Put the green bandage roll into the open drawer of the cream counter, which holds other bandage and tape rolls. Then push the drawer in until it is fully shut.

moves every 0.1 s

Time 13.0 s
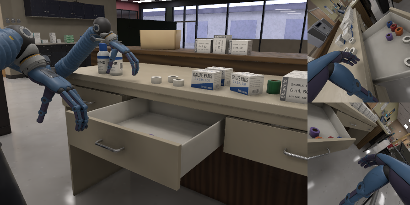C515 R436557414500600500596500470116t515473639i523611642m506611642r489611637e391525300 L459544557500600500404500530116t515527639i523389642m506389642r489388637e351560617

R499498499 L499498499
Re500510502
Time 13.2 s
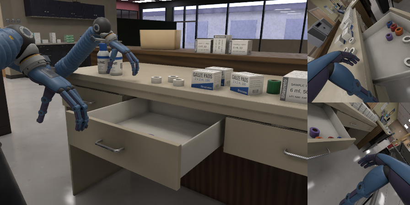C515 R436557414500600500596500470116t515473639i523611642m506611642r489611637e391525300 L459545557500600500404500530116t515527639i523389642m506389642r489388637e351560617

R499499500e500522507
Re499532510
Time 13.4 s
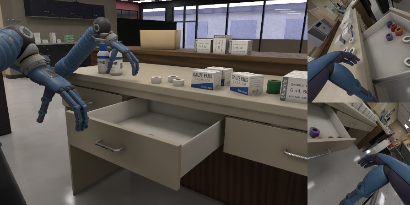C515 R436557414500600500596500470116t515473639i523611642m506611642r489612637e391529301 L459545557500600500404500530116t515527639i523389642m506389642r489388637e351560617

Re498534511
Re497534511
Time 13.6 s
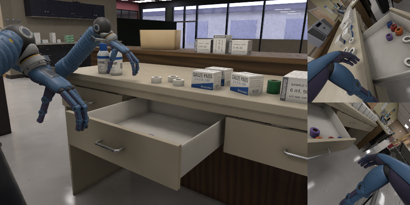C515 R436557414500600500596500470116t515473639i523611642m506611642r489612637e390536303 L459544557500600500404500530116t515527639i523389642m506389642r489388637e351560617

Re497533512
Re498526511
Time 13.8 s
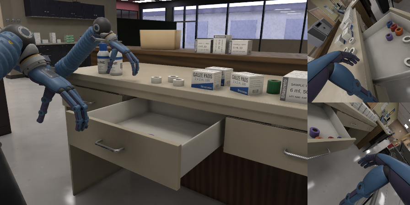C515 R436558414500600500596500470116t515473639i523611642m506611642r489612637e389543305 L459545557500600500404500530116t515527639i523389642m506389642r489388637e351560617

hold
hold
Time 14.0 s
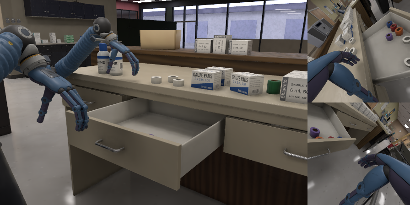C515 R436558414500600500596500470116t515473639i523611642m506611642r489612637e389546306 L459544557500600500404500530116t515527639i523389642m506389642r489388637e351560617

R499498499
R499494499e498510507 L498493500e502502497
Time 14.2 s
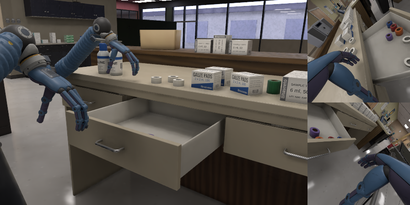C515 R436557414500600500596500470116t515473639i523611642m506611642r489612637e389546306 L459544557500600500404500530116t515527639i523389642m506389642r489388637e351560617

R499486499e496513512 L498485500e504499494
R498478500500500499500e495500511 L499478499500500499500e505492493
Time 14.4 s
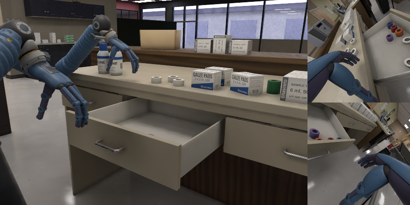C515 R436554414500600500596500470116t515473639i523611642m506611642r489612637e388549308 L459541557500600500404500529116t515527639i523389642m506389642r489388637e352560616

R498472500e497486507 L499473499e505486494
R498471500e498482506 L498471499e506483495
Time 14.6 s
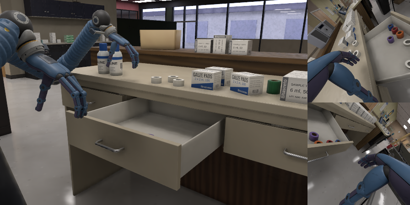C515 R436547414501600500596499470116t515473639i523611642m506611642r489612637e387546310 L459535557501600500404501530116t515527639i523389642m506389642r489388637e354557615

R499477499e497483505 L498475499e504484496
R499480499e496484504 L499478499e502484496
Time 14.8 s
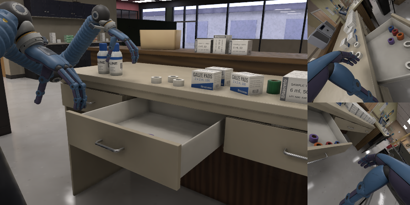C515 R436543414501600500596499470116t515473639i523611642m506611642r489612637e387542311 L459530557501600500404501530116t515527639i523389642m506389642r489388637e355553614

R499479499e497483504 L499479499e502484496
R499478499e497483504 L499478500e502484496
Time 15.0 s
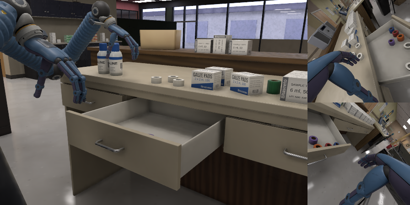C515 R436538414501600500595499470116t515473639i523611642m506611642r489612637e386538311 L459525557500600500404501530116t515527639i523389642m506389642r489388637e355549613

R499481499e496484503 L499480500e501485496
R499485499e495485502 L499485499e499488495
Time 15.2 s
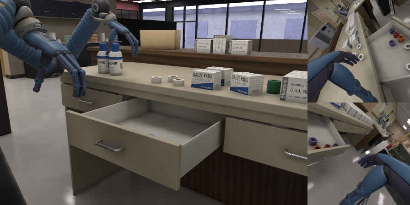C515 R436534414501600500596499470116t515473639i523611642m506611642r489612637e385535312 L459521557500600500404500529116t515527639i523389642m506389642r489388637e355546612

Re496491501 L499492499e499494495
Le499500496
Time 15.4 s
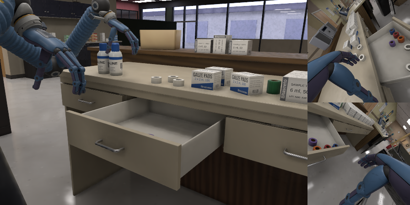C515 R436534414501600500596499470116t515473639i523611642m506611642r489612637e384532311 L459521557500600500404500530116t515527639i523389642m506389642r489388637e355544611

hold
R499497500500500500500 L499497499500500500500
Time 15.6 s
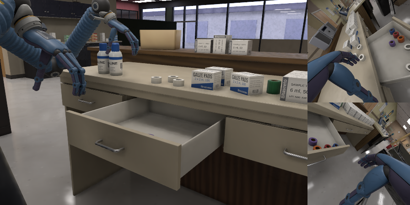C515 R436534414501600500596500470116t515473639i523611642m506611642r489612637e383532311 L459521557500600500404500530116t515527639i523389642m506389642r489388637e355545611

hold
Lt500499500i500501500m500501500r500501500
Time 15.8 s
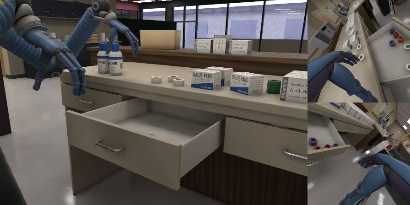C515 R436534414500600500596500470116t515473639i523611642m506611642r489612637e384532311 L459521557500600500404500530116t515527639i523389642m506389642r489389637e355545611

L502498496497498496500t500496501i500505500m500505500r500504500
L507500492493495490500t500493502i500508500m500508500r500508500
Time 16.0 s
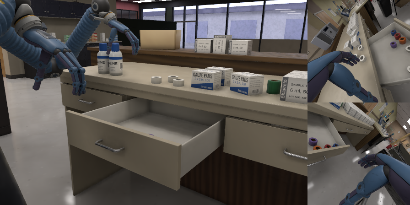C515 R436534414500600500596500470116t515473639i523611642m506611642r489612637e384532311 L461521556504600497404505527116t515524640i523393642m506392642r489391637e355546610

L511502489490493487500t500491502i500510500m500510500r500510500
L513502488489492486500t500490501i500510500m500510500r500511500
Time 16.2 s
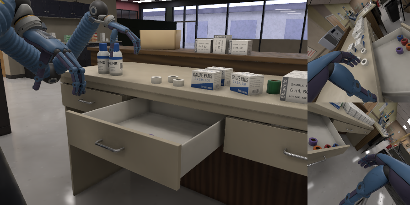C515 R436534414500600500596500470116t515473639i523611642m506611642r489612637e384532311 L464522553515598489404517521104t515518641i523399642m506399642r490398637e353553606

L516502486489491487500t500492503i500510500m500510500r500511500
L518503483490490488500t500490500i500510500m500511500r500511500
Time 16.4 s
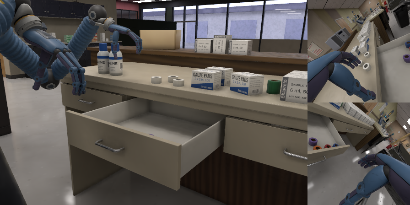C515 R436534414500600500596500470116t515473639i523611642m506611642r489612637e384532311 L469523549525595483405527513092t515513643i523406642m506405642r490405637e352560600

L526505478491488491500t500493500i500511500m500511500r500510500
L535505474491487494500i500505500m500505500r500505500
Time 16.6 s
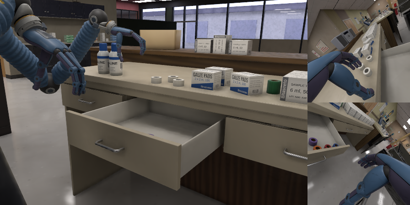C515 R436534414500600500596500470116t515473639i523611642m506611642r489612637e384532312 L476524544532593479406533502079t515507642i523413642m506413642r490412637e354565595

L541504471491486496500i500504500m500504500r500504500
L544503471492486497500e539512472
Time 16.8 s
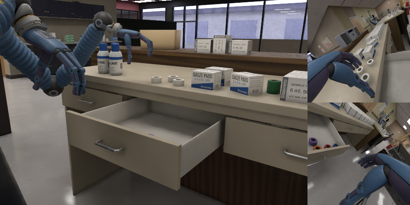C515 R436534414500600500596500470116t515473639i523611642m506611642r489612637e384532312 L485525538536590477407535490080t515509642i523414642m506414642r490413637e361568590

L545502472493486498500t500496498e543510468
L546500473493486499500t500497500
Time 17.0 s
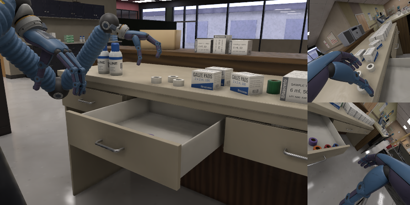C515 R436534414500600500596500470116t515473639i523611642m506611642r489612637e384532312 L496526533539589476409534478077t515506642i523415642m506415642r490414637e370570584

L547498475494486499500t500496500
L549497478495486499500t500498501i500502500m500501500
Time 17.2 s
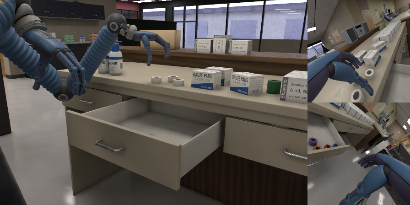C515 R436534414500600500596500470116t515473639i523611642m506611642r489612637e384532312 L506526528542588476411533468074t515504642i523415642m506415642r490414637e380571577

L550494481495486499500t500494502i500504500m500502500
L550491484495486499500t500499500i501500500m501500500
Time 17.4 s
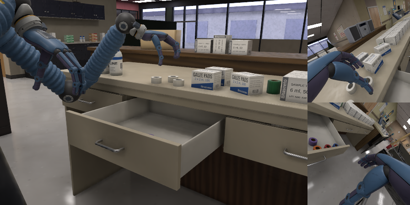C515 R436534414500600500596500470116t515473639i523611642m506611642r489612637e384532312 L518525524545587477415532457070t515501643i523417642m506416642r490414637e390571569

L551488488496486499500i500499500m500499500
L551486492496486500500i500498500
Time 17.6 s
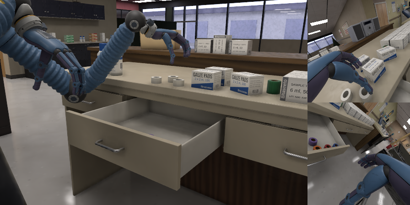C515 R436534414500600500596500470116t515473639i523611642m506611642r489612637e384532312 L529523521547586479420531448072t515502642i523416642m506415642r490414637e400569560

L551484494496486500500
L551484495497486500500e543479467
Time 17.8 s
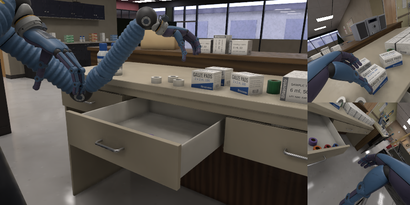C515 R436534414500600500596500470116t515473639i523611642m506611642r489612637e384532312 L540520520549585481426529439072t515502642i523415642m506415642r490414637e409565553

L552485494497486499500e541476468
L552486493497486499500
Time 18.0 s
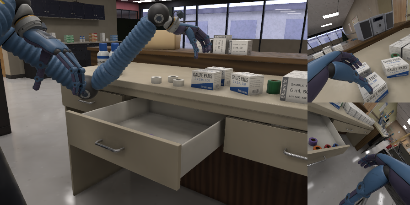C515 R436534414500600500596500470116t515473639i523611642m506611642r489612637e384532312 L552517519551585484432527431072t515502642i523415642m506415642r490414637e418560546

L551488490497486499500
L551491487497486499500
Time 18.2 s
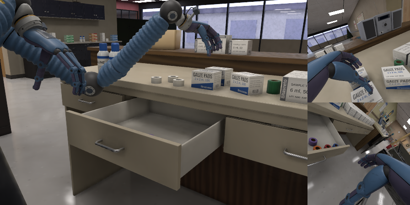C515 R436534414500600500596500470116t515473639i523611642m506611642r489612637e384532312 L563515517552584487440526424072t515502642i523415642m506415642r490414637e426555538

L551495483498485498500
L550497481498485498500e531467459
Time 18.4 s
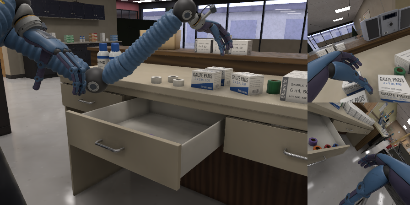C515 R436534414500600500596500470116t515473639i523611642m506611642r489612637e384532312 L575515513554584491449525418072t515502642i523415642m506415642r490414637e434549528

L548502477497486498500e528465459
L546505476497486497500e526464457
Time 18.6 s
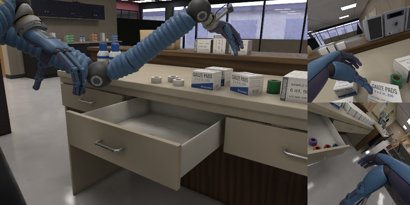C515 R436534414500600500596500470116t515473639i523611642m506611642r489612637e384532312 L586515509556583495458523413072t515502642i523415642m506415642r490414637e440541520

L545510474498490498500e524462459
L545515475500494499500
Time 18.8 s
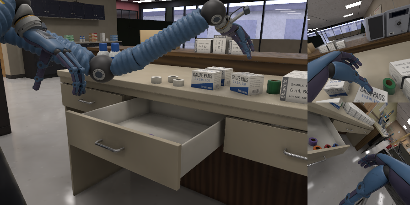C515 R436534414500600500596500470116t515473639i523611642m506611642r489612637e384532312 L596518503557582498464523410072t515502642i523415642m506415642r490414637e445533511

L543520478
L541524480
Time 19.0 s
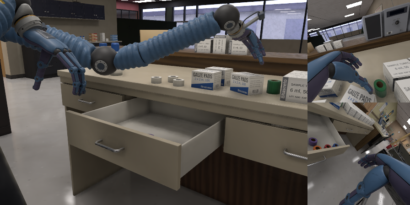C515 R436534414500600500596500470116t515473639i523611642m506611642r489612637e384532312 L606523499557582499465523409072t515502642i523415642m506415642r490414637e449524504

L534523484
L524518488
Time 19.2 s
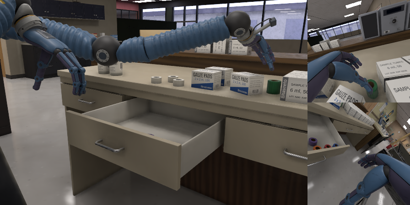C515 R436534414500600500596500470116t515473639i523611642m506611642r489612637e384532312 L613528495557582499465524409072t515502642i523415642m506415642r490414637e452514498

L511511495
hold
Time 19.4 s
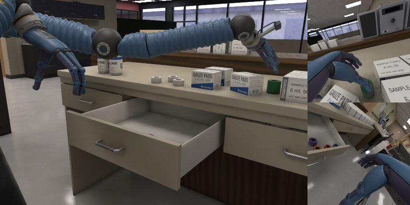C515 R436534414500600500596500470116t515473639i523611642m506611642r489612637e384532312 L615530494557582499465524409072t515502642i523415642m506415642r490414637e454508495

hold
hold
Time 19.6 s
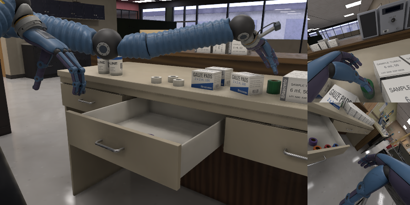C515 R436534414500600500596500470116t515473639i523611642m506611642r489612637e384532312 L615530495558582499465523409072t515502642i523415642m506415642r490414637e454508495

hold
hold
hold
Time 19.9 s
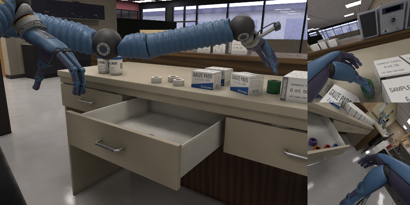C515 R436534414500600500596500470116t515473639i523611642m506611642r489612637e384532312 L615530495557582499465523409072t515502642i523415642m506415642r490414637e454508495

L496496499
L495495500
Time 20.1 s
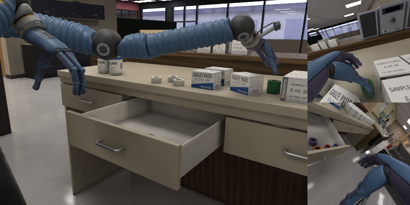C515 R436534414500600500596500470116t515473639i523611642m506611642r489612637e384532312 L615530494557582499465523409072t515502642i523415642m506415642r490414637e454508495

hold
hold
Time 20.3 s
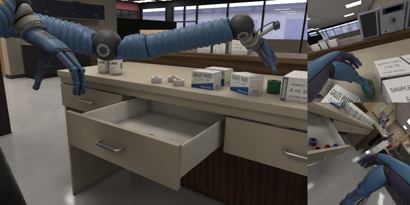C515 R436534414500600500596500470116t515473639i523611642m506611642r489612637e384532312 L615529495557582499465523409072t515502642i523415642m506415642r490414637e454509496

hold
Le503489499
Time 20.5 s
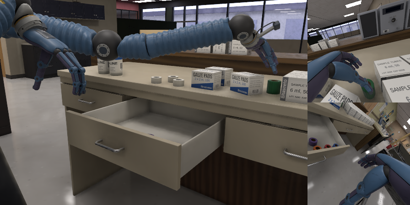C515 R436534414500600500596500470116t515473639i523611642m506611642r489612637e384532312 L615530495557582499465523409072t515502642i523415642m506415642r490414637e454509496

Le504488504
Le504487507
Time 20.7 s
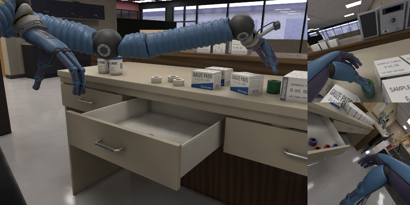C515 R436534414500600500596500470116t515473639i523611642m506611642r489612637e384532312 L615530494557582499465523409072t515502642i523415642m506415642r490414637e454508497

Le504486509
Le505484507
